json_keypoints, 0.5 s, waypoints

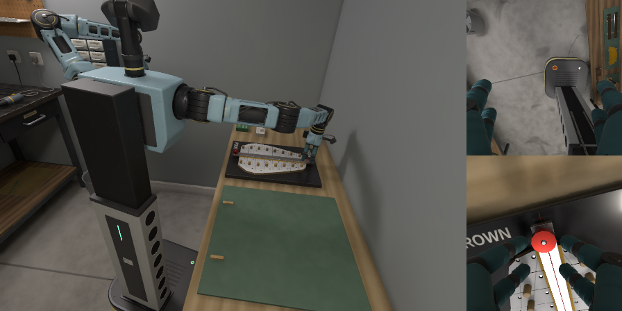R 441 -599 60, -1 8 -100, -100 0 1, 35, tips 18 -26 131, 19 25 131, -19 25 131, -19 -25 131. L 342 227 293, 0 0 -100, 0 -100 0, 112, tips 19 66 131, 19 -66 131, -19 -66 131, -19 66 131. Base. Camera -622 -590 678, 80 27 -54, 35 -93 5
{"right": {"points": [441.9, -609.4, 180.0, 468.8, -599.5, 60.3, 413.7, -599.4, 60.6], "thumb": [18.3, -26.0, 130.7], "index": [18.6, 25.4, 130.9], "middle": [-18.6, 25.4, 130.9], "ring": [-18.6, -24.7, 130.5]}, "left": {"points": [342.5, 227.2, 413.0, 342.4, 161.4, 293.0, 342.2, 293.1, 293.0], "thumb": [18.6, 66.1, 131.0], "index": [18.6, -66.1, 131.0], "middle": [-18.6, -66.1, 131.0], "ring": [-18.6, 66.2, 131.0]}, "base": [0.0, 0.0, 0.000]}

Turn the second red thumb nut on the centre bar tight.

{"right": {"points": [434.6, -614.0, 180.8, 434.0, -585.4, 61.1, 415.7, -637.0, 61.4], "thumb": [18.3, -25.8, 130.7], "index": [18.6, 25.0, 130.8], "middle": [-18.6, 25.3, 130.4], "ring": [-18.6, -25.0, 130.6]}, "left": {"points": [342.2, 227.3, 413.0, 342.3, 161.4, 293.1, 342.1, 293.1, 293.0]}}
